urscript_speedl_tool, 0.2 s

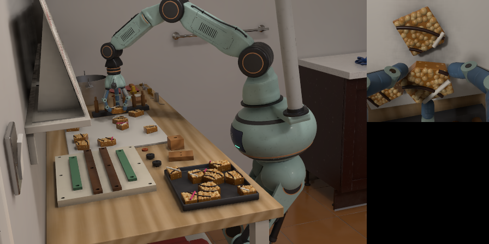R -321 500 2002, 0 100 0, -91 0 42, 56, tips 0 -36 146, 32 18 146, -31 18 146. Base. Camera 1418, -2 28 96, 100 6 0

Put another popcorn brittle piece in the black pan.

speedl(in_tool([0.142, -0.178, -0.022, -0.02, 0.00, -0.37]), a=5)
rq_move(181)
set_thumb([0.000, 0.000, 0.000])
set_index([0.000, 0.000, 0.000])
set_middle([0.000, 0.000, 0.000])
set_base([0.000, 0.000, 0.00])
